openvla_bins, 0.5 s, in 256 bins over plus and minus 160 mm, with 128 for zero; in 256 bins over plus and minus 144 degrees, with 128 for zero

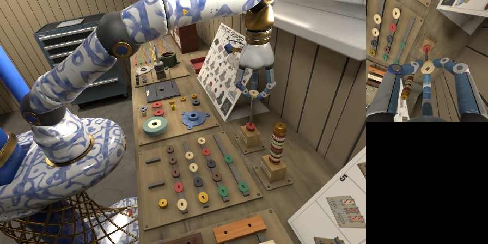R 206 -87 625, 13 78 62, 97 -24 9, 25, tips 0 -18 147, 20 12 146, -18 11 146. Base. Camera 532, -14 -78 -61

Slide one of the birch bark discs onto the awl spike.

127 133 131 127 123 125 19 128 128 128 128 128 128 128 128 128 128 128 128
